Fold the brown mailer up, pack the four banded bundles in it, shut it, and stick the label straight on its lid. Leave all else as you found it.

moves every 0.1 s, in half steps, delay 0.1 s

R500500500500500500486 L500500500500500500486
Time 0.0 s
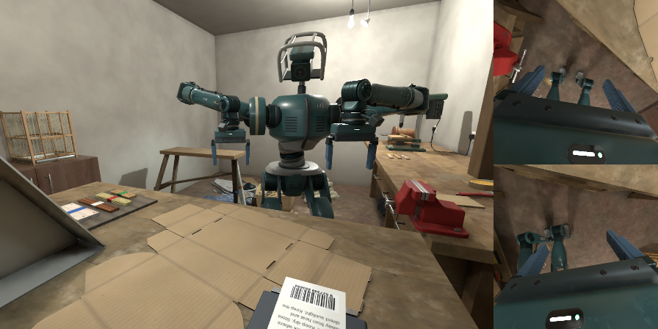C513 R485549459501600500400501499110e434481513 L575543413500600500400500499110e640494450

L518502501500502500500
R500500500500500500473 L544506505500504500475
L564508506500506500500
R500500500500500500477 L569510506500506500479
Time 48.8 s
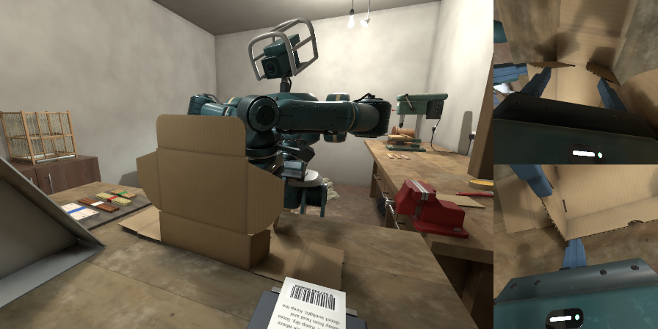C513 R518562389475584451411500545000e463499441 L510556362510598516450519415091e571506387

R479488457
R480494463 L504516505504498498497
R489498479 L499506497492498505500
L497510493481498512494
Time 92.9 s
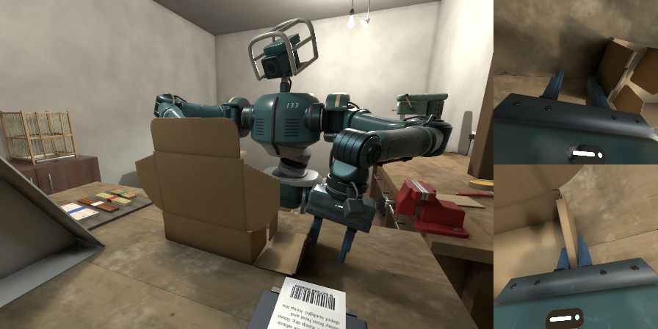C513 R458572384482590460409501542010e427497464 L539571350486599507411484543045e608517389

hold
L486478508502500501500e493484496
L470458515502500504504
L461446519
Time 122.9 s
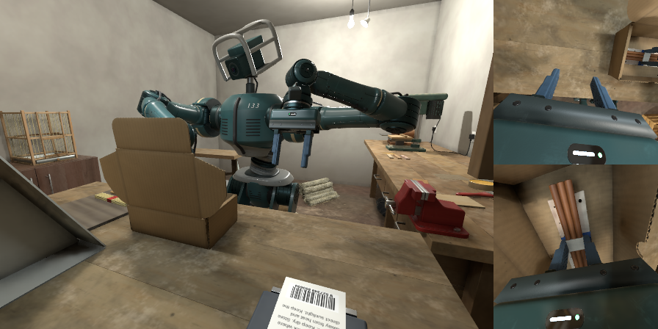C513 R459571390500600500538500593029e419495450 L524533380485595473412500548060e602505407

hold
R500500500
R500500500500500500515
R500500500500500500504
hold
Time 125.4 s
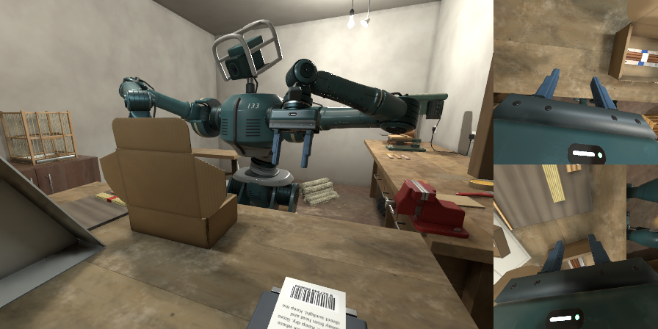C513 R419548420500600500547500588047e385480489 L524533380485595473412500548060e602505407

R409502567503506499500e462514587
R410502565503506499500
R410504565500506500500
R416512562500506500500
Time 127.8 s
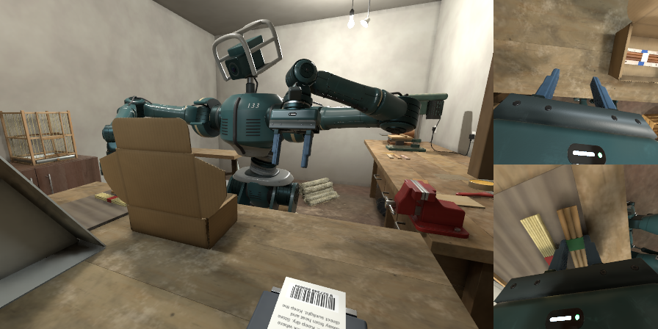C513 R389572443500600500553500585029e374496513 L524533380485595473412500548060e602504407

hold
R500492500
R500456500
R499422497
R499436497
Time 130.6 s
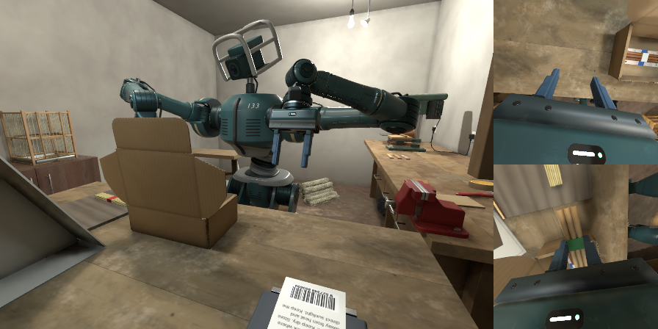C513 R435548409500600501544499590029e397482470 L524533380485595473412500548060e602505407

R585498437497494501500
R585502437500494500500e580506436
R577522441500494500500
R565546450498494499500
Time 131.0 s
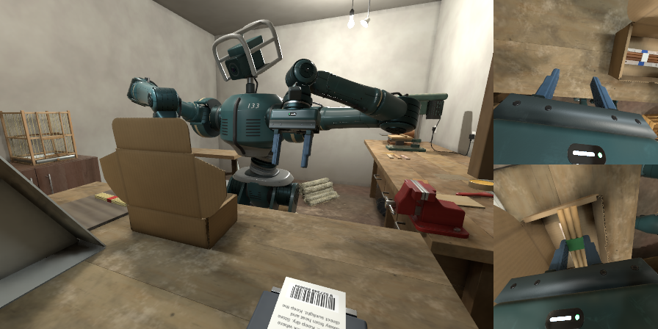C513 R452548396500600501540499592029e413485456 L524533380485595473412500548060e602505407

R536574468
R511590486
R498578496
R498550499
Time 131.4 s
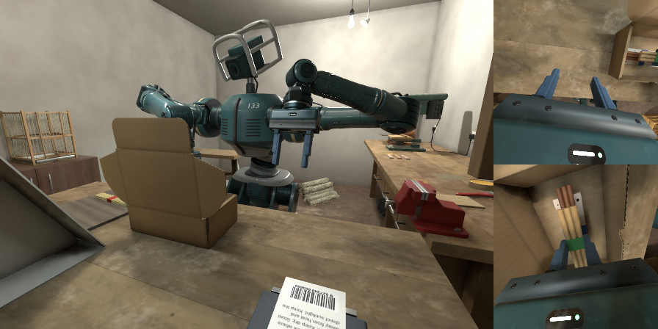C513 R459564390501600500538499593029e418494451 L524533380485595473412500548060e602505407

R498522499
R499508502
hold
hold
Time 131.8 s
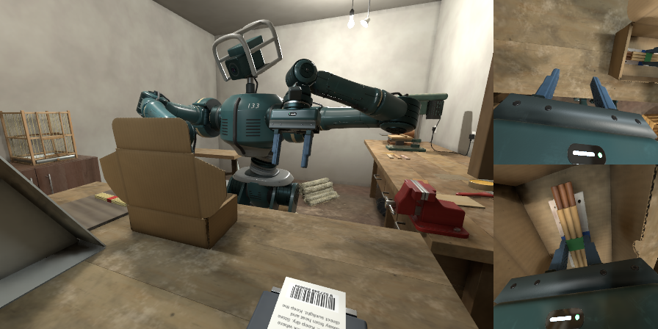C513 R459568390501600500538500593029e418496451 L524533380485595473412500548060e602505407

hold
hold
hold
R500498500
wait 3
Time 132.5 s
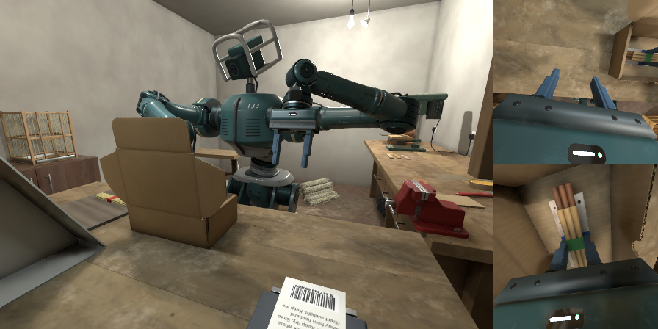C513 R459568390501600500538500593029e418495451 L524533380485595473412500548060e602505407

R500500500500500500514
R500500500500500500504
hold
hold
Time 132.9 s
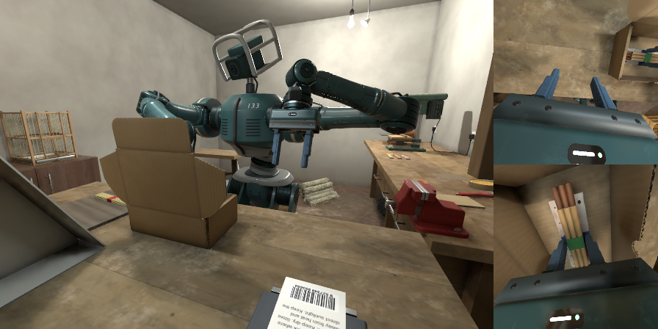C513 R459568390501600500538500593033e418495451 L524533380485595473412500548060e602505407

R500500500500500500511
hold
hold
hold
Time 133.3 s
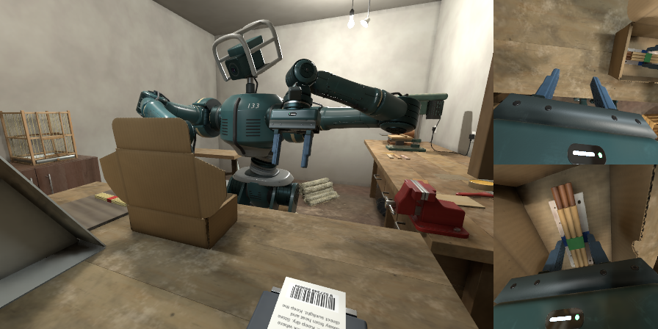C513 R459568390501600500538500593044e418495451 L524533380485595473412500548060e602505407

R502476501
R501432503
R489402510
R468404523500502500500
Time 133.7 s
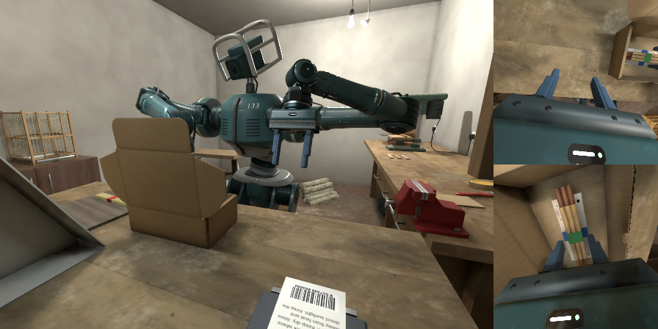C513 R459559390500600500538500593044e417492452 L524533380485595473412500548060e602505407

R440434534502504501500
R415468545502504501500e433472553
R403494554500504500500e424484561
R399500556500504500500e424490569
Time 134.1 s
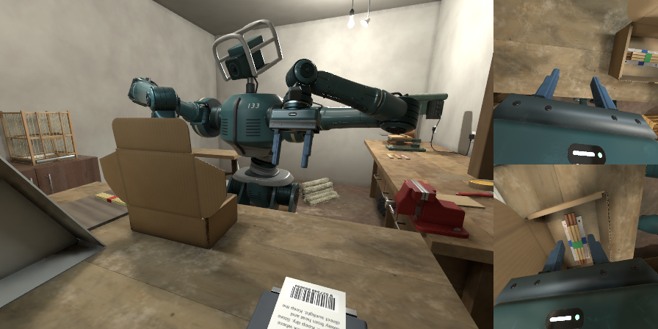C513 R443547400500600499540500592044e403483464 L524533380485595473412500548060e602505407

R399502556503504499500e430498570
R398500553503506499500e436500571
R397500555502506501503
R397500555
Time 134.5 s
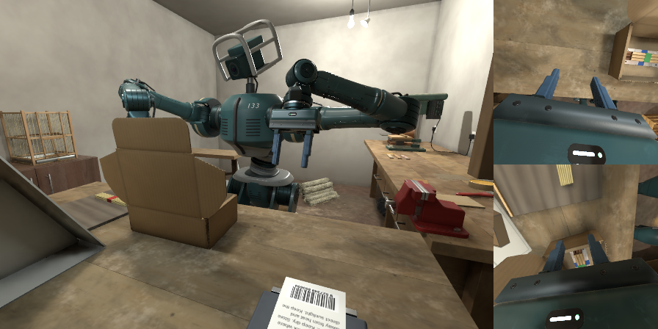C513 R421547411500600500544500590045e390483479 L524533380485595473412500548060e602504407

R399502556500504500500
R398500553500506500496
R397502555502506501495
R400506554502504501500e472510570
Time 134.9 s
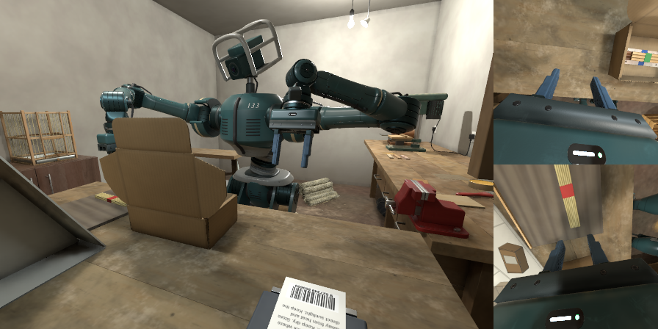C513 R400548422500600500547500588042e380486495 L524533380485595473412500548060e602504407

R417528546
R447564531500502500500
R474572517
R490544505
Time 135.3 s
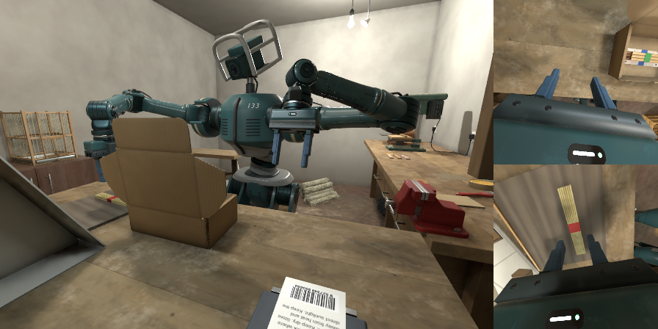C513 R388558429500600500548500588042e377491503 L524533380485595473412500548060e602505407

hold
hold
hold
R500538500
R502572501
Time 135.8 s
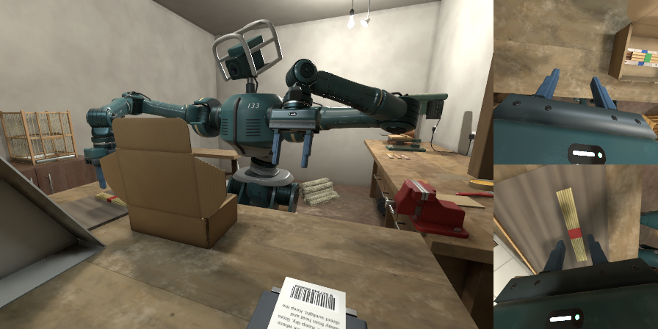C513 R387559429500600500548500588042e376492502 L524533380485595473412500548060e602504407

R501572503
R500542500
R500518500
hold
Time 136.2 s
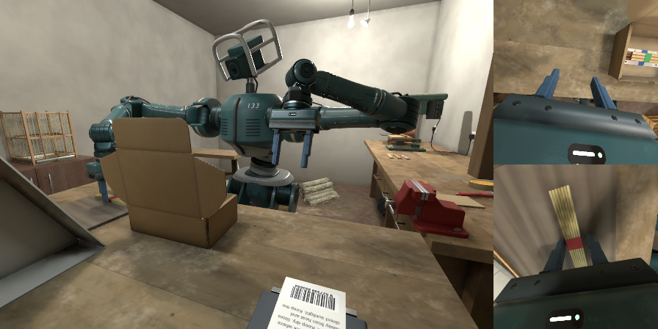C513 R387571429500600500548500588042e376496501 L524533380485595473412500548060e602505407

hold
R500500500500500500489
hold
hold
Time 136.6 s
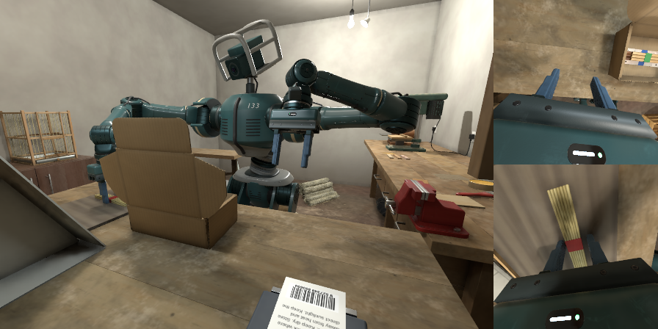C513 R387572429500600500548500588033e376497501 L524533380485595473412500548060e602505407

hold
R500500500500500500489
hold
hold
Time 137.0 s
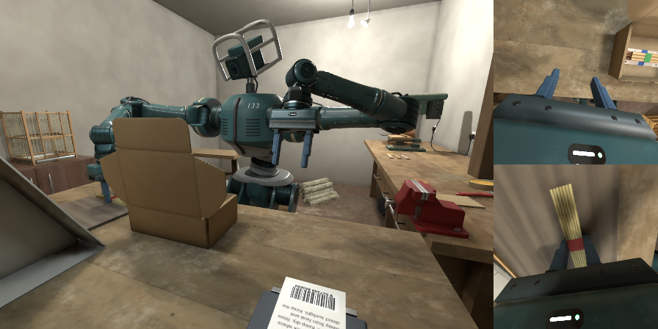C513 R387572429500600500548500588028e376497501 L524533380485595473412500548060e602505407

hold
R500492500
R500456500500500500504e503476502
R500422500
R501436498
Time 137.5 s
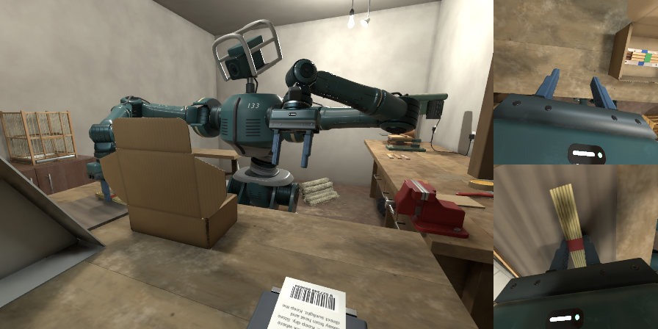C513 R387567429500600500548500588027e376493502 L524533380485595473412500548060e602505407

R500474500
hold
hold
hold
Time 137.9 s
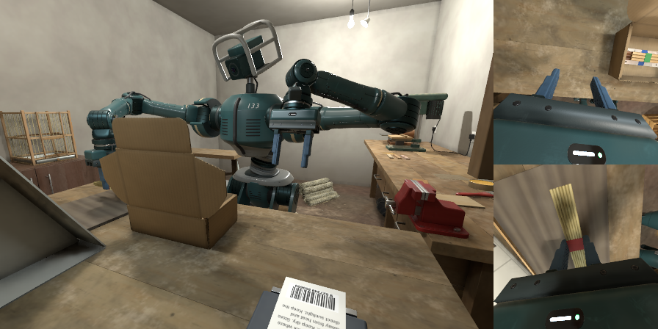C513 R387561429500600500548500588027e377492503 L524533380485595473412500548060e602505407

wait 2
R505458496
R516420489
R547424472500498500500
R576462459
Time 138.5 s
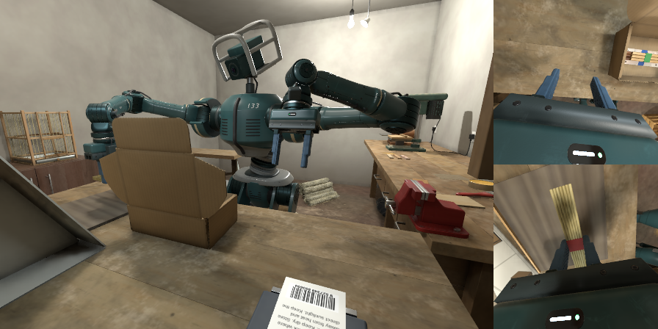C513 R389551428500600499548500588027e378487501 L524533380485595473412500548060e602505407

R594488449500496500500e529476436
R599496447500494500500
R599498447
R596500448500496500500
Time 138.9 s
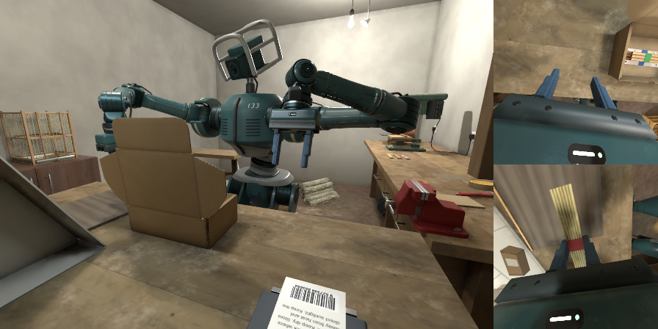C513 R409548418500600500545500589027e385484486 L524533380485595473412500548060e602505407

R596500448498496499500
R597498446498494499500
R597498446e560492431
R597500446500496500500
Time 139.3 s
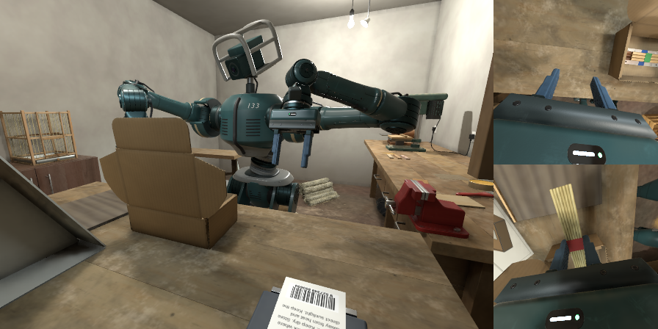C513 R429548407500600500542500591027e396483471 L524533380485595473412500548060e602505407

R597500446498496499500
R596502448498494499500
R594510449
R586524454500496500500
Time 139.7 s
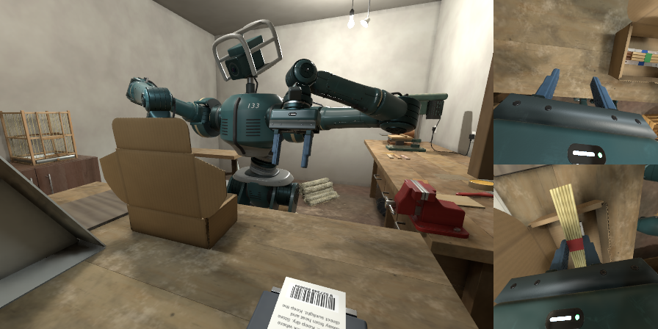C513 R449548396500600500539499592027e411485457 L524533380485595473412500548060e602504407

R555558467
R522586483
R501580494
R498552499
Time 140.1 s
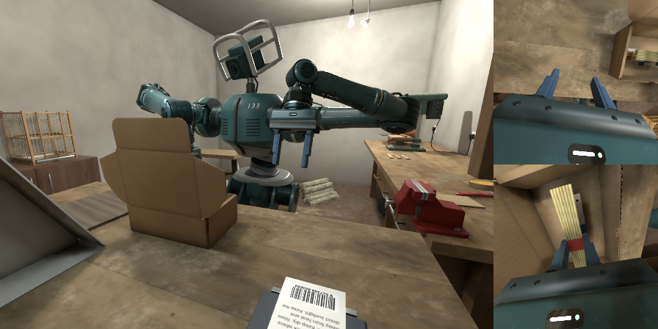C513 R459561390500600501538499592027e418493451 L524533380485595473412500548060e602505407

R500522500
R500508500
hold
hold
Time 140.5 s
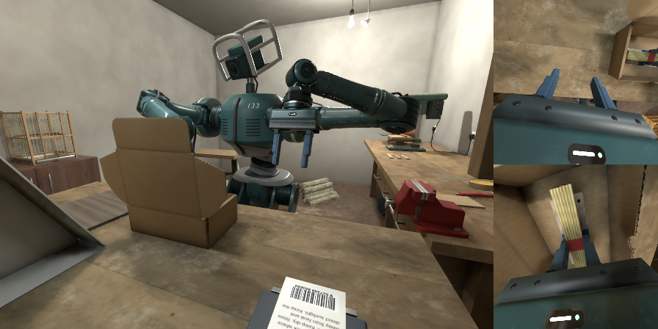C513 R459566390500600500538500592027e418495451 L524533380485595473412500548060e602505407

R500500500500500500514
R500500500500500500504
hold
hold
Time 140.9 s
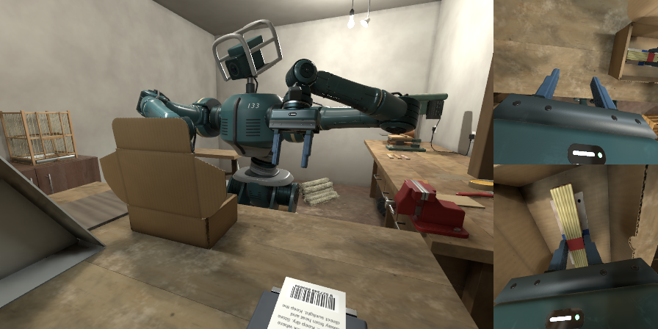C513 R459566390500600500538500592031e418495451 L524533380485595473412500548060e602505407

R500500500500500500511
hold
hold
hold
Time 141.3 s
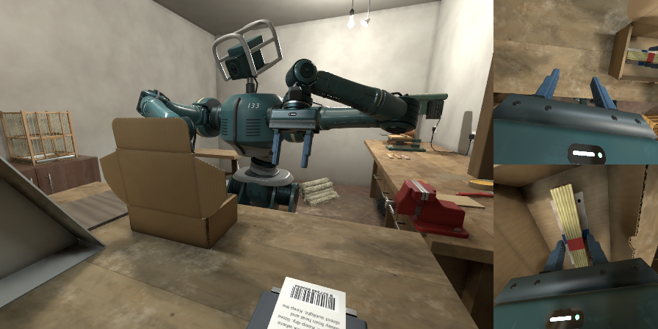C513 R459566390500600500538500592042e418495451 L524533380485595473412500548060e602505407

R501492503 L498500499502498501500
R501454505 L490496497512492503500
R498412511501502498503e492448516 L480490495524486507500
R481396524503510495500e475440530 L475488492530482509500
R462408540507518488506 L475488492532482510500
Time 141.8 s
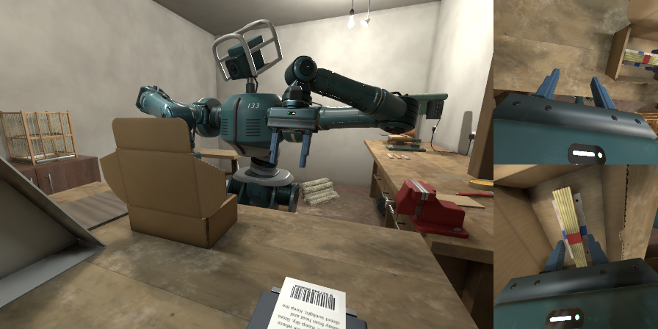C513 R459554392501600501539499592045e416486454 L522531379484597482410492542060e598504404

R444428550510524483500 L475488492532482510500
R433446553512528479504 L474488493530480509500
R429456556513530478500 L475490492530480509500
R429458556513532478503 L475490492529482510500
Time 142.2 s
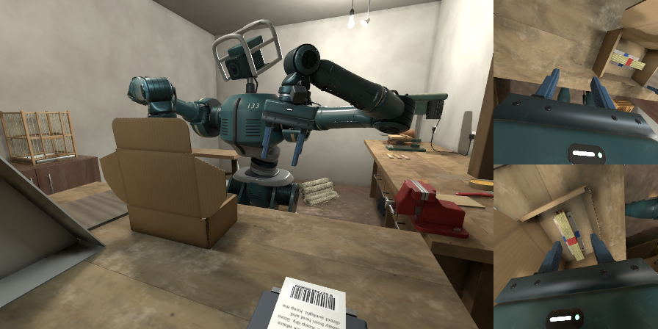C513 R447539402514599506554487583055e401482466 L517529378478598502406479526060e593504400

R437462546515530479500 L476488493529482510500
R449466535516528477500 L476488493532480510500
R463474520518528478500 L475490492532480510500
R474478505518528478500 L475490492530482509500
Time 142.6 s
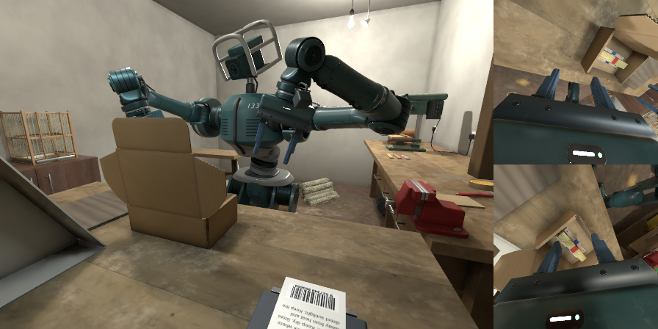C513 R435532410532594511567470568058e391484476 L512527376470593520405468506060e588505397

R483482497519526476500 L476490493530482509500
R486484492519524476505 L475490492532482510503
R490486489519524476500e503510490 L475490492531480511500
R492488486519526476500 L475488492529480510495
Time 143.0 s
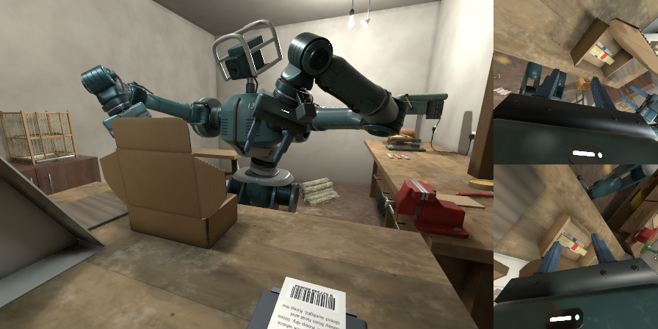C513 R431528410549586516571450550063e391487475 L506524374461585535408463487063e584506395

R495488485521526477497 L475488495530480509500
R494488483519524476500 L474488493532482510500
R497488482518524478500 L475490492532482510500
R497488482518526478500 L475490492530482509500
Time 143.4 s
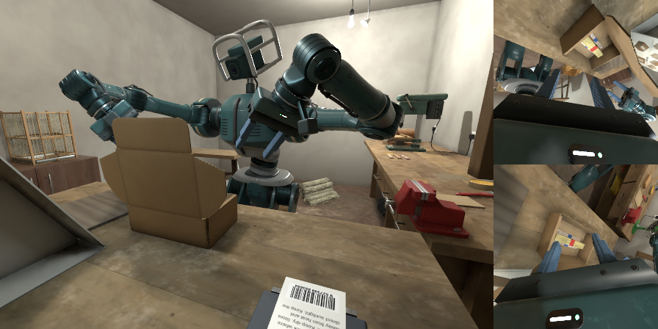C513 R430525406566573516568432529060e392491472 L501522373449573546414462466058e581508394

R497490482519524476500 L476488493530480509500
R496490479519524476500 L476488493532480510500
R498490480519524476500 L475490492531482511500e497506498
R500488481519526476500 L475490492529482510500e497506498
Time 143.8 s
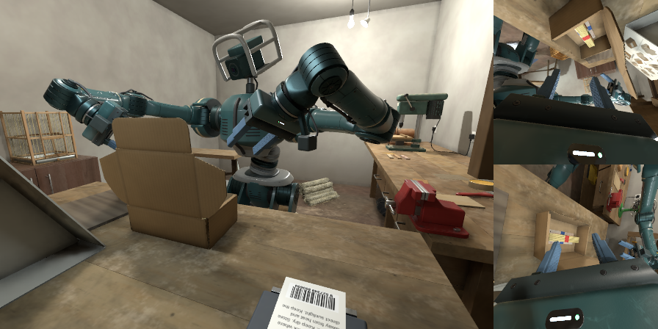C513 R429522402580559513559419507060e393496470 L496520371438558553422467446058e579510393

R497488482519526476500 L474488493530480509500
R498488480519526476500 L474488493532480510500
R496490479519524476500 L476490493532482510500
R496490479519524476500 L476490490531482511500
